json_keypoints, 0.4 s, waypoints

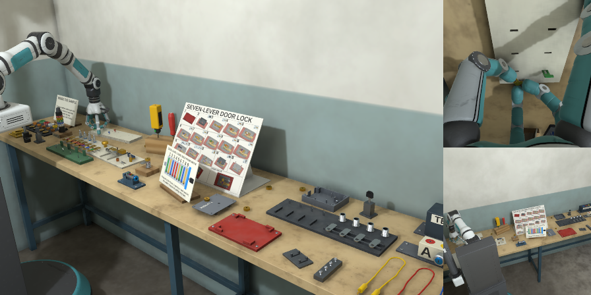R 704 146 14, -1 0 -100, -52 85 0, 15, tips 0 -15 132, 107 -34 134, 9 12 132, -9 13 132, -105 -34 136. Base. Camera -876 -1740 750, 77 53 -35, 55 -83 -5
{"arm": {"points": [704.9, 145.6, 134.2, 713.4, 130.7, 14.1, 695.1, 160.7, 14.3], "thumb": [0.0, -15.1, 132.2], "index": [106.8, -34.5, 134.2], "middle": [9.2, 12.3, 132.5], "ring": [-9.4, 13.4, 132.2], "little": [-105.4, -34.0, 135.8]}, "base": [0.0, 0.0, 0.000]}

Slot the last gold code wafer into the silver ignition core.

{"arm": {"points": [704.3, 146.4, 134.2, 708.7, 130.4, 14.2, 698.7, 162.0, 14.2], "thumb": [0.0, -14.4, 131.7], "index": [105.6, -33.9, 135.5], "middle": [8.7, 11.5, 131.9], "ring": [-9.1, 12.9, 132.6], "little": [-109.2, -35.2, 132.4]}, "base": [0.4, 0.2, 0.000]}
